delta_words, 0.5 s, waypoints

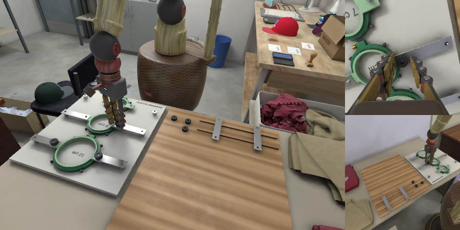R -181 497 555, 0 100 0, 80 0 -60, 33. Base. Camera 559, 3 64 77, 100 -4 0

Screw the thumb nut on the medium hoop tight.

R right 0 tipaway 0 close 15 B500500500
